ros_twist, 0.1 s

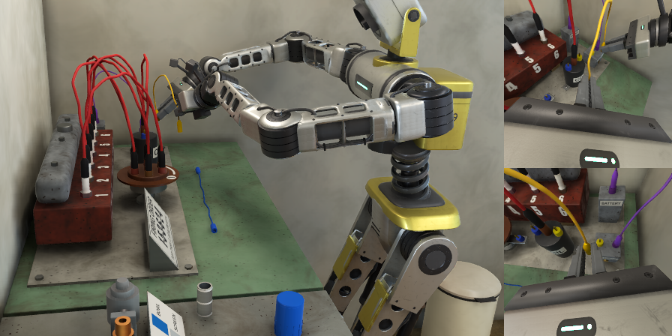R 585 -415 142, 73 21 -64, 33 -94 7, 12. L 529 -231 199, 47 -73 -50, -85 -52 -4, 2. Base. Camera 571 1270 608, -15 -92 -35, -99 14 4

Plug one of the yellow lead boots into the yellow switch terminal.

right_twist: {linear: {x: 0.115, y: -0.048, z: -0.033}, angular: {x: 0.28, y: -0.25, z: -0.24}}
right_gripper: {position: 0.000}
left_twist: {linear: {x: 0.056, y: -0.099, z: 0.012}, angular: {x: -0.27, y: -0.03, z: 0.10}}
left_gripper: {position: 0.000}
cmd_vel: {linear: {x: 0.000, y: 0.000}, angular: {z: 0.00}}
